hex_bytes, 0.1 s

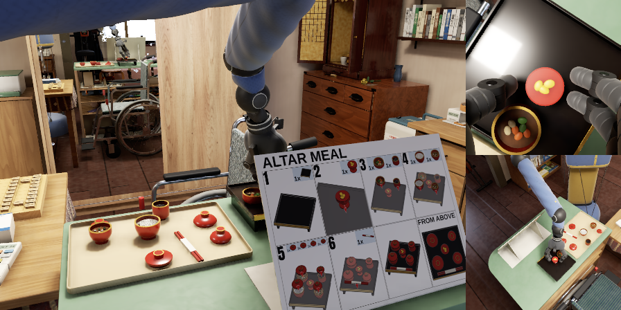R 108 415 971, 24 93 28, 75 0 -66, 57, tips 0 -41 176, 15 39 178, -15 39 178. Base. Camera 502, 0 33 95, 100 0 0

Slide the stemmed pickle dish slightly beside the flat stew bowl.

800800800800800800A258007F080D800800800800800800800800800
